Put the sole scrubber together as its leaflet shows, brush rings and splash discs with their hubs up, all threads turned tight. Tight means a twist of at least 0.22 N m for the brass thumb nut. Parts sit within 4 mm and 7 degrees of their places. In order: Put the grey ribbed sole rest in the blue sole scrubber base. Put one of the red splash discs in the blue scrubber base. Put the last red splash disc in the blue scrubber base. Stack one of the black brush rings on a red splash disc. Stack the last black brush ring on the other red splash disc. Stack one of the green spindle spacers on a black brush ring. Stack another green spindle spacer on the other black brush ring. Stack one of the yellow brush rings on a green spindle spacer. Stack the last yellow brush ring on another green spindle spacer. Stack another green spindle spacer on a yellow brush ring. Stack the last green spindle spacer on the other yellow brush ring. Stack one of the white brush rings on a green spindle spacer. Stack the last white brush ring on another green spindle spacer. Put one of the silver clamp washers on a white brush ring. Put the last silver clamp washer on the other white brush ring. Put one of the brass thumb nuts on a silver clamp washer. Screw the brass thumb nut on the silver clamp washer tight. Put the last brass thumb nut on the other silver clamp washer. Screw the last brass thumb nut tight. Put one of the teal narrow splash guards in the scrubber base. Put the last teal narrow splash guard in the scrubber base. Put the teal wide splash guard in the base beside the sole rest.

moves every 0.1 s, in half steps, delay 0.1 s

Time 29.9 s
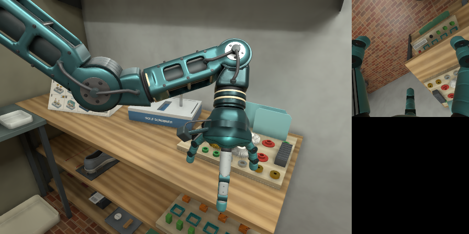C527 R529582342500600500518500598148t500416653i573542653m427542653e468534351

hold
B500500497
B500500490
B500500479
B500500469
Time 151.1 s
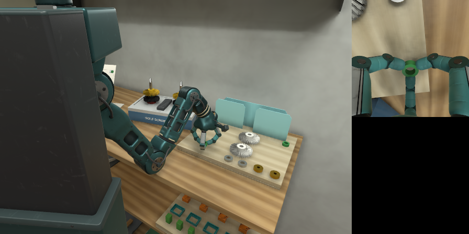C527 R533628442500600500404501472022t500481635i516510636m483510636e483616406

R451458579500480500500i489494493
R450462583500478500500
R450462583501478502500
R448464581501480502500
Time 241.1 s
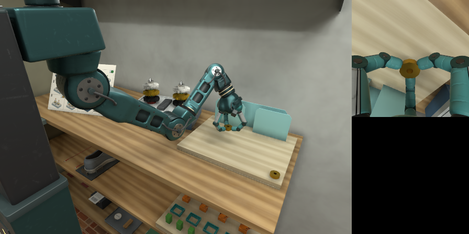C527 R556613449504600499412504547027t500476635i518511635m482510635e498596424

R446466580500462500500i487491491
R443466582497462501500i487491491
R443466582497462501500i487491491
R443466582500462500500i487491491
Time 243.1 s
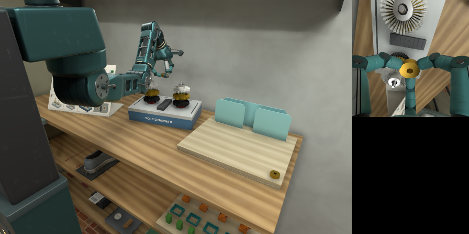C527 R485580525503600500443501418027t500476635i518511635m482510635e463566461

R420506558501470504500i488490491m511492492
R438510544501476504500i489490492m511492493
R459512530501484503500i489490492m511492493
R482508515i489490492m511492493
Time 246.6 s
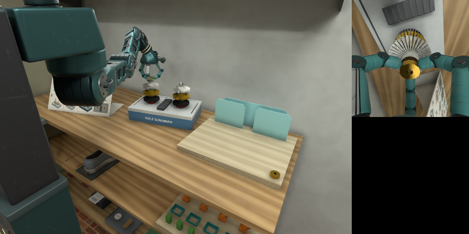C527 R471589535500600500415500447033t500473635i520512636m479512636e452558465

R500500500500404500500t500506499i494496497m507496496
R500498500500444500500t500511497i489493494m512493493
R502498501500528500500t500511494i486492491m515491490
R502498501500580500500t500504498i494496497m507496496
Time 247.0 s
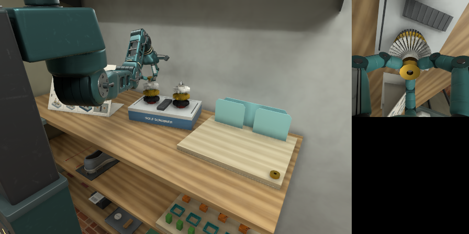C527 R471590535500600500446500416028t500477635i518511635m480511635e454563464

R500498500502580501500t500498500i502501500m499500500
R500496500502570501500t500497501i503501501m498501501
R502498501500552500500t500497500i503502500m498501500
R502500501499502497500t500497500m498501500
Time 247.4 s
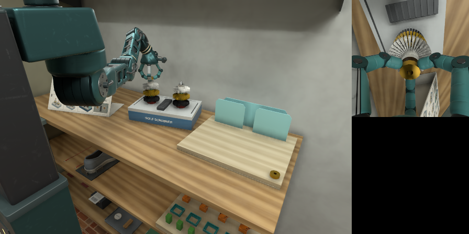C527 R471589536499600501409500458032t500475635i520512635m479512636e451551466

R500500500498454499500t500498500
R500502500500434500500t500503501i499499501m502499500
R500500500500416500500t500503500i499500500m502499499
R501500498500408500500t500507498i494496497m507496496
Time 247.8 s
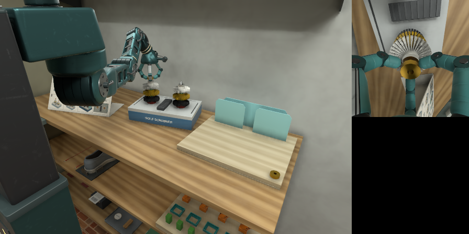C527 R471589536500600500428500431034t500475636i521512636m478513636e454562464

R503500499502476501500t500509495i488493492m512493492
R502500501499558502500
R500498500499584502500t500505497i493496496m509495495
R500498500501576498500t500499500i499500500m502499499
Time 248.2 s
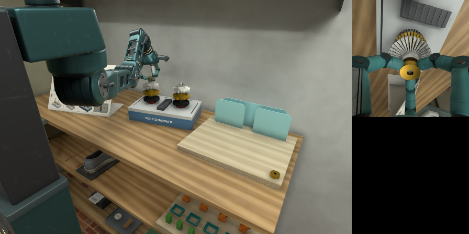C527 R471590536499600499428499431028t500478634i518511634m480512635e453559464

R500498500501568498500t500495501i504503502m497501501
R500498500500534500500t500495502i505503502m497502502
R500498500500480500500t500495502i505503502m497502502
R502502501500444500500t500498501m498501501
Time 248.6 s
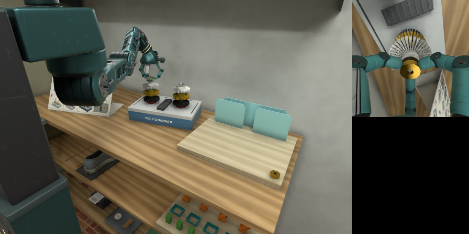C527 R471589536500600500409500459035t500474636i522513636m477513636e452554465

R502502501500426500500t500504500i497498500m504498500
R501500498500408500500t500505498i496498498m504498498
R501500498500430500500t500502500i499499500m501499500
R502500501500510500500i499500500m501499500
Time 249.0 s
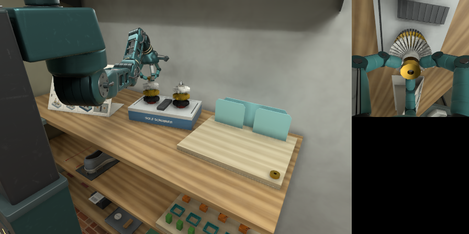C527 R471589536500600500447500415032t500476636i521512636m479512636e456564463

R500500500500574500500t500501500i499499500m502499499
R498500499500582500500t500499500i499500500m502499499
R500500500500572500500t500498500i502501500m499501500
R500498500500560500500t500497500m497502500
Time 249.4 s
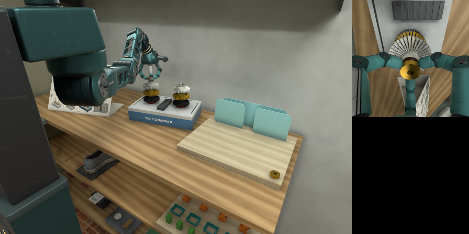C527 R471590536499600500416499446032t500475636i521512636m479512636e452554465

R503498499501514498500
R500498500501462498500m498501500
R500502500500436500500t500502500i499500500m501500500
R500502500500418500500t500505500i496498500m504498500
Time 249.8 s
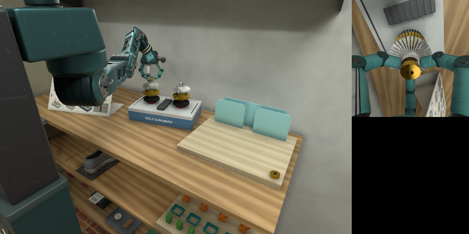C527 R471589536500600500417500445037t500473636i523513636m476514636e452558465

R503500499500404500500
R503498499500458500500t500501500i499500500m501500500
R500500500500546500500t500502498i497498498m503498498
R498500499499584502500t500500499i499500499m502499498
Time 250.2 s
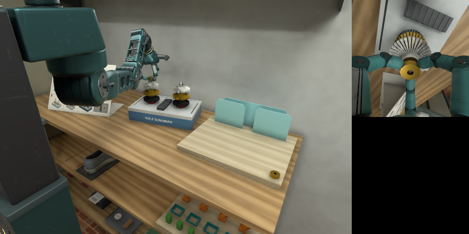C527 R471589535500600500444500417032t500477636i520512636m478513637e454562464

R500498500500576500500t500499500i501500500m501500500
R500498500501568498500i502501501m498501501
R500498500501544498500t500498501i502501501
R500500500500492500500i502501500m498501500
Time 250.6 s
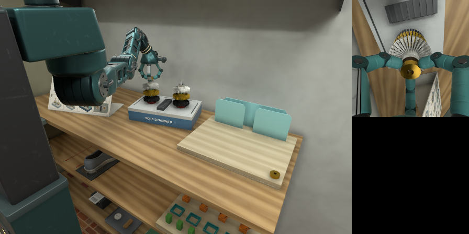C527 R471589536500600500408500460033t500476636i521512636m478513636e451551466

R500500500500448500500
R503502499500428500500t500503500i497498500m503498500
R503500499500412500500t500503499i497498499m503498499
R500500500500418500500t500506497i492495496m508495496
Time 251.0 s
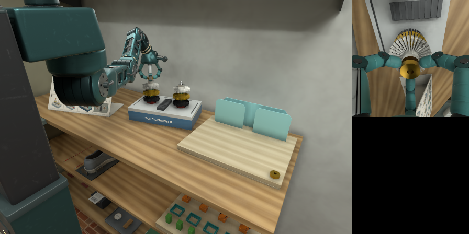C527 R471589536500600500431500428033t500476637i521512636m478513636e454562464

R500500500500494500500t500500499i499500500m501499500
R500500500502568501500t500501500i499500500m501499500
R500498500502584501500t500500501i501501500m500500501
R500500500500572500500t500499500i501501500m499500500
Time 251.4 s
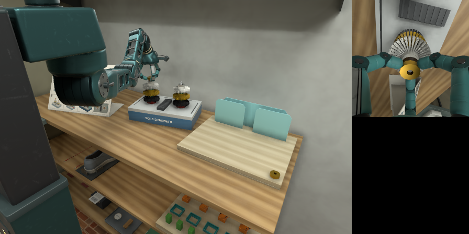C527 R471589536500600500425500433030t500477636i520511636m479512637e453559464

R502500501498564499500t500498500i502501500m498501500
R500498500500524500500t500497500i502501500
R498498499500470500500t500498500m498501500
R500502500500440500500
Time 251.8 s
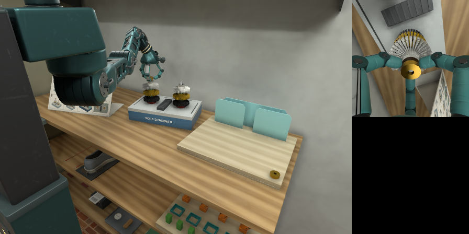C527 R471589535499600500410500457035t500474636i522513636m477513637e452554465

R502500501500422500500t500502499m501499499
R503500499500404500500t500505498i495497498m506497497
R501500498500444500500t500503501i499499501m502499500
R500500500502530501500t500501500i498499499m502499499
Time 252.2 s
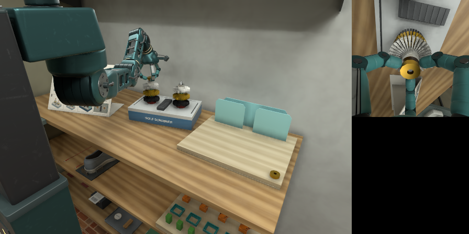C527 R471589536500600500449500414031t500476635i521512635m479512636e456564463

R500500500500580500500
R500500500500580500500t500499500i501501500m500500499
R500498500501568498500t500497500i503502501m498501500
R502498501501552498500t500497500m498501501
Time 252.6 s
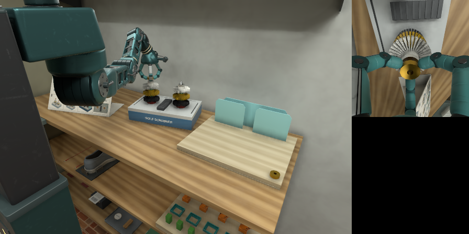C527 R471589536499600500414500449032t500476636i521512635m479512636e452554465

R500500500500502500500m498501501
R498500499500454500500
R500502500500432500500t500503500i498499500m502499500
R502500501500416500500t500502500
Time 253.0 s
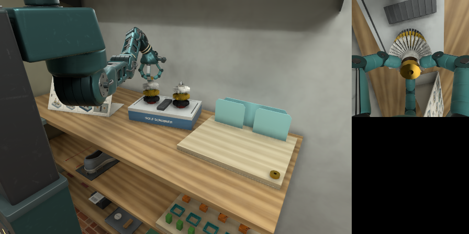C527 R471589536500600500419500442037t500473636i523513636m477513636e453559464

R503500499500410500500t500506497i493496496m507496496
R501500498500476500500t500503500i497498500m503498500
R500500500500558500500t500501499i498499499m502499499
R500498500500584500500t500499500i500500501m501499499
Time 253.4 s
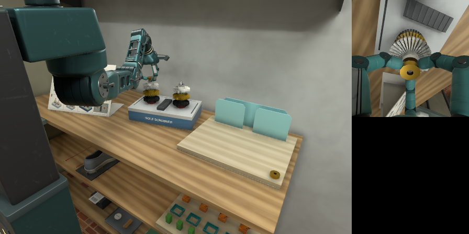C527 R471589536500600500441500419030t500477636i520512635m479512636e454561464

R500500500500574500500t500498500i502501500m499501500
R500500500500568500500t500497501i503502501m497502501
R502498501500536500500t500497501
R502498501501480498500m497502501
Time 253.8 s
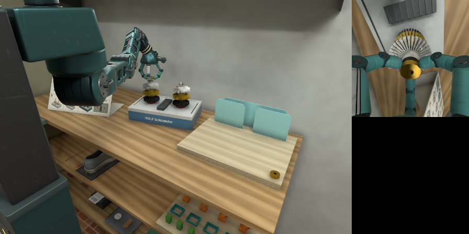C527 R471589536499600500408499462035t500474636i522513636m478513636e451550466

R500500500501442498500m499501500
R499502497500424500500t500505500i496498500m504498500
R501500498499408502500t500504499i496498498m504497498
R502500501500430500500t500501500i499499500m501499500
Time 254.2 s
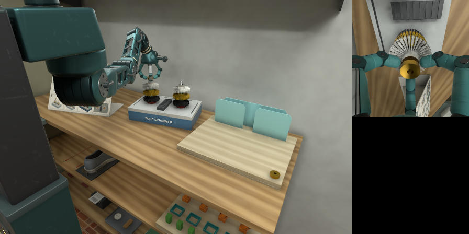C527 R471589535500600500434500425034t500475637i522513637m478513637e455563463

R502500501502512501500t500499500i499499500m501500500
R500500500500574500500t500500499i499500500m501499500
R500498500500582500500t500501500i499500500m501499500
R500498500500572500500t500500501i501500500m500500499
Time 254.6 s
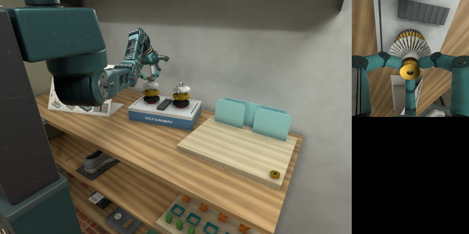C527 R471589536500600500424500435032t500475636i521512636m478512637e453558465

R500500500500560500500t500498501i502501500m498501500
R500500500501512498500t500498500
R500498500501460498500
R500500500500436500500t500502500i499499500m501499500
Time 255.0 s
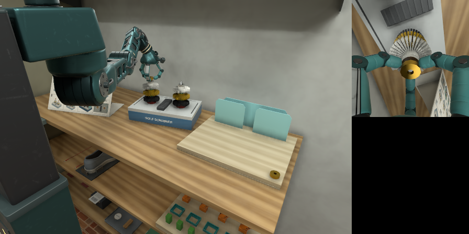C527 R471589536500600500411500455035t500474637i522513636m477513636e452555465

R502502501500420500500
R503502499500404500500t500505498i494497497m506497497
R501500498500426500500t500508496i490494494m510494494
R502498501500468500500t500510494i487493492m513493492
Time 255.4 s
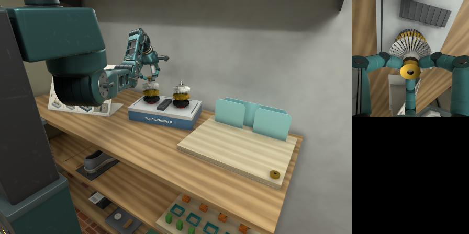C527 R471589536500600500454500411030t500477636i520511636m479512636e456565463

Rt500507497i492495496m509495495
Rt500503498i496498498m505497497
Rt500502499i497499499m504497498
R500500500i498499499
Rt500502499m503498499
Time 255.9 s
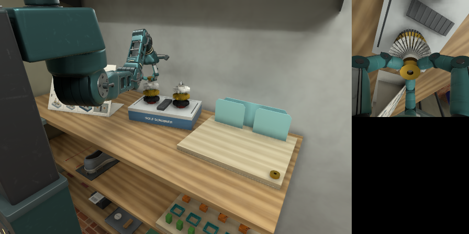C527 R471589536500600500460500408029t500478636i519511635m479512636e457565463

R500502500500532500500i498499499
R500502500499578502500t500501499
R500502500500590500500i499500499m502499499
R500502500501578498500t500500501i501500500m500500499
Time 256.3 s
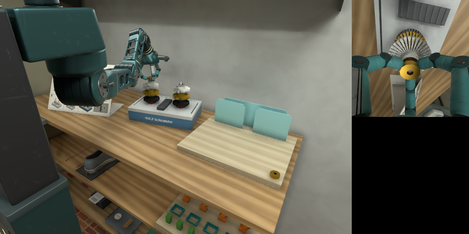C527 R471590535499600500424500434029t500477636i519511635m479512636e453560464

R500502500500568500500t500499500m499500500
R500500500498542499500t500498500i502501500m498501500
R500500500498490499500t500497499i502501500m498501500
R499500502500446500500i502501500m498501500
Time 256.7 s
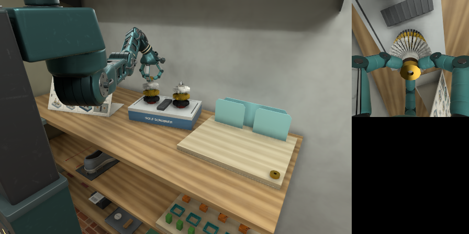C527 R471590536500600500410500456033t500475636i521512635m477513636e451553465

R500502500500426500500t500502501i498499501m503498501
R503500499500410500500t500503500i498499500m503498499
R503500499502424501500t500501501i500500501m500500501
R502498501502502501500i499500500m501500500
